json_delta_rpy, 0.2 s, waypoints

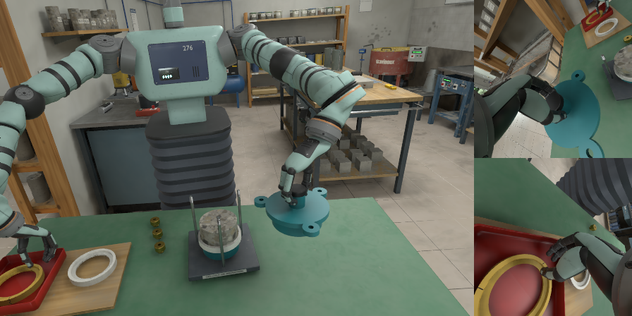R 459 -418 48, 29 -7 -96, -71 66 -26, 23, tips 13 22 104, 20 58 106, 5 56 105. L 654 210 265, 0 0 -100, -51 86 0, 25, tips 13 -19 105, 20 -57 106, 5 -56 105. Base. Camera 1114 40 574, -90 11 -42, 15 99 -7

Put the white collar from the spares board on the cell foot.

{"right": {"position": {"x": -3.8, "y": 21.2, "z": 35.9}, "rotation": {"roll": -1.4, "pitch": 0.4, "yaw": 1.0}, "thumb": {"thumb_x": -0.3, "thumb_y": -0.1, "thumb_z": -0.4}, "index": {"index_x": -0.1, "index_y": -1.1, "index_z": -1.1}, "middle": {"middle_x": -0.1, "middle_y": -0.3, "middle_z": 0.2}}, "left": {"position": {"x": -0.4, "y": -0.5, "z": 1.8}, "rotation": {"roll": 0.0, "pitch": -0.1, "yaw": 0.0}, "grip": 0.12, "thumb": {"thumb_x": 1.2, "thumb_y": -18.4, "thumb_z": -5.0}, "index": {"index_x": -1.4, "index_y": 10.4, "index_z": -3.0}, "middle": {"middle_x": -0.1, "middle_y": 8.7, "middle_z": -3.7}}, "base": {"forward": 0.0, "left": -0.2, "turn_left": 0.0}}
